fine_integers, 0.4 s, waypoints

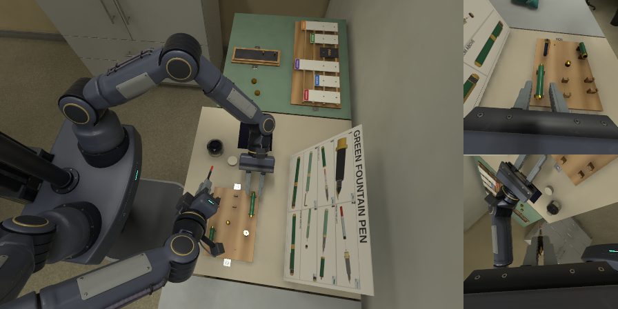R 452 3 243, 0 82 -58, -65 -44 -62, 8. L 580 60 58, 0 -82 -57, -100 -1 0, 30. Base. Camera 575 -185 895, -9 40 -91, 99 14 -4
45188,316,24289,-20781,7688,4012,781,58045,5960,5825,16470,-16359,8581,2998,0,0,0

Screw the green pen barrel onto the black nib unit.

45211,301,24280,-20780,7689,4014,572,58030,2652,3487,16465,-16382,8595,2998,3,-20,2
